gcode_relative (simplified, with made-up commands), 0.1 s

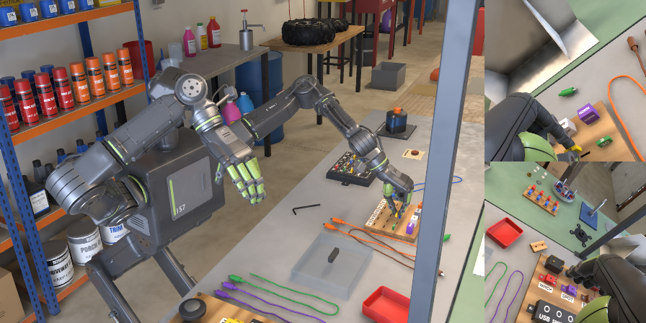R 422 -142 1184, 0 0 -100, 100 0 0, 96, tips 15 -12 123, 21 106 124, 4 106 125, -13 107 122, -28 104 102. L 560 375 915, 6 1 -100, -97 -22 -6, 0, tips 15 -39 124, 17 -54 125, 7 -45 63, -10 -41 56, -22 -41 51. Base. Camera 1031 -797 1676, -61 67 -44, 76 65 -5

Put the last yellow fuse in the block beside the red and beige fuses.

T1 G91 G1 X0.2 Y-0.4 Z-0.1
T2 G91 G1 X-14.9 Y8.9 Z12.5
